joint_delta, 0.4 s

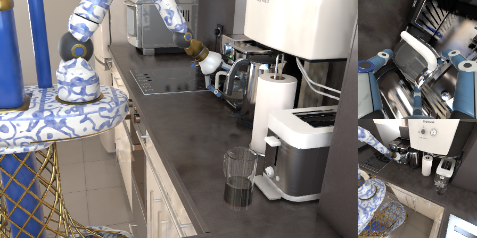R joints -10 25 -12 126 -15 -20 17, 611 -3 109, 75 1 -67, 67 0 75, 113, tips 0 -65 147, 56 32 147, -56 33 147. Torso joints 589. Camera 54 -1245 495, 26 89 -38, 96 -27 2

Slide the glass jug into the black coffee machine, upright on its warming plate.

R458532458573578296449501t500500500i500500500m500500500
